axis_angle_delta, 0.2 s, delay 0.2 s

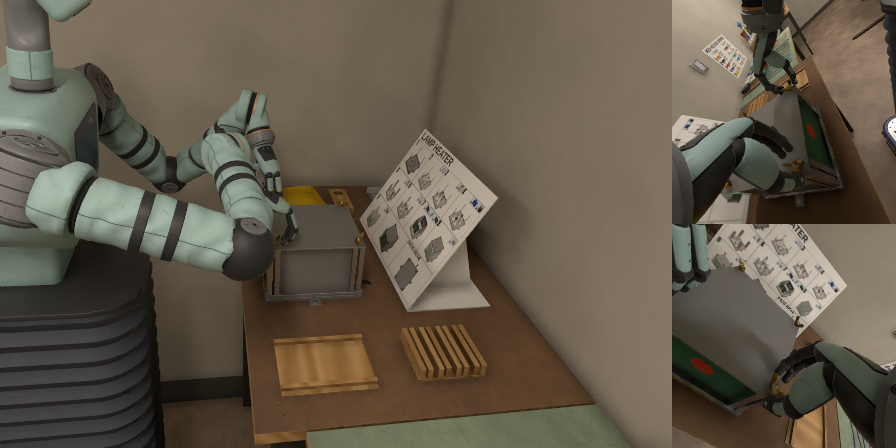R 415 21 146, -3 0 -100, 99 -15 -3, 28, tips 13 19 104, 20 59 105, 5 59 105. L 414 196 154, -2 3 -100, -44 90 3, 28, tips 13 -19 104, 20 -59 106, 5 -59 105. Base. Camera 298 -986 708, 21 86 -46, 98 -19 8

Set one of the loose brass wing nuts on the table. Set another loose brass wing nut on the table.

right position: -0.1 0.0 -0.5; rotation: -0.05 -0.62 0.79 0.1; gripper: 2.7; thumb: 0.0 0.1 0.0; index: 0.0 0.0 0.0; middle: 0.0 0.0 0.0
left position: 0.1 0.0 -1.3; rotation: 0.06 -0.36 0.93 0.1; gripper: 2.8; thumb: 0.0 0.0 0.0; index: 0.0 0.1 0.0; middle: 0.0 0.0 0.0
base: 0.0 0.0 0.0
